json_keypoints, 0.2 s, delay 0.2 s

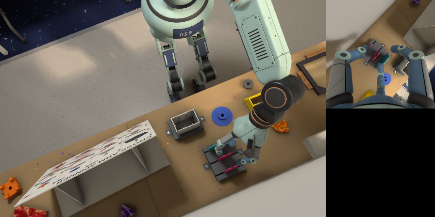R 650 -89 175, 22 -47 -86, -93 -36 -5, 55, tips 0 -36 147, 31 17 147, -30 18 147. Base. Camera 763 -260 955, -37 3 -93, 31 95 -10
{"arm": {"points": [623.3, -33.1, 278.2, 684.9, -75.5, 177.2, 615.1, -102.5, 173.7], "thumb": [0.0, -35.9, 146.9], "index": [30.8, 17.3, 146.7], "middle": [-30.1, 17.9, 146.7]}, "base": [0.0, 0.0, 0.000]}

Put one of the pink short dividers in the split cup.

{"arm": {"points": [661.1, -28.8, 234.7, 704.6, -79.5, 128.1, 629.8, -87.8, 128.1], "thumb": [0.0, -35.7, 147.1], "index": [31.2, 17.5, 146.8], "middle": [-30.5, 18.2, 146.8]}, "base": [-0.2, -0.1, 0.000]}
